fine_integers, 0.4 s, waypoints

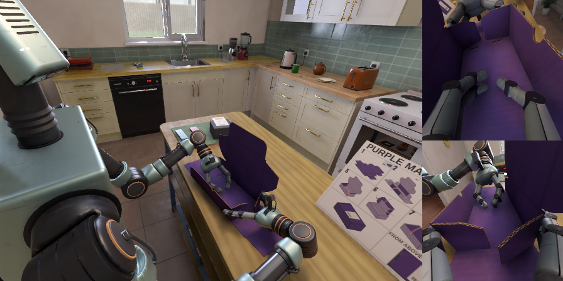R 528 -97 897, 2 97 -26, 100 -4 -5, 126, tips 0 -93 135, 12 84 142, -12 79 144. L 521 21 871, 2 -80 -60, -94 19 -28, 14, tips 0 16 144, 12 -16 147, -12 -15 146. Base. Camera 113 -441 1473, 50 69 -52, 82 -58 3
52838,-9735,89719,-14483,-13423,-10550,12610,0,-9274,13498,1151,8400,14221,-1152,7913,14400,52127,2149,87094,14064,-19844,10095,1377,0,1560,14438,1151,-1573,14696,-1152,-1481,14612,0,0,0

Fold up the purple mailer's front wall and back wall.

52748,-9851,89711,-14493,-13362,-10439,12610,0,-9429,13348,1151,8599,14086,-1151,8072,14299,52135,2176,85122,14272,-19872,9876,3228,0,3231,14944,1152,-1609,14707,-1152,-1781,14712,-9,2,-2
